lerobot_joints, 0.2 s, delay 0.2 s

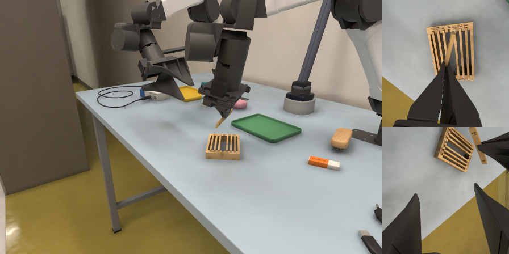R joints 13 30 76 66 49 20, 416 -94 979, -3 67 -74, 9 74 66, 75. L joints 26 33 70 70 77 52, 401 51 943, 0 -25 -97, -42 88 -22, 3. Camera 826 494 1159, -54 -75 -38, -80 59 -3
{"right_j1.pos": 12.6, "right_j2.pos": 30.0, "right_j3.pos": 75.8, "right_j4.pos": 65.5, "right_j5.pos": 48.9, "right_j6.pos": 20.3, "right_grip.pos": 100, "left_j1.pos": 26.4, "left_j2.pos": 33.2, "left_j3.pos": 70.4, "left_j4.pos": 70.0, "left_j5.pos": 77.2, "left_j6.pos": 51.8, "left_grip.pos": 4}

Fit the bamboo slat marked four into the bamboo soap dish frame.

{"right_j1.pos": 12.6, "right_j2.pos": 30.0, "right_j3.pos": 75.8, "right_j4.pos": 65.5, "right_j5.pos": 48.9, "right_j6.pos": 20.3, "right_grip.pos": 100, "left_j1.pos": 28.1, "left_j2.pos": 35.7, "left_j3.pos": 66.6, "left_j4.pos": 74.6, "left_j5.pos": 84.7, "left_j6.pos": 65.7, "left_grip.pos": 0}
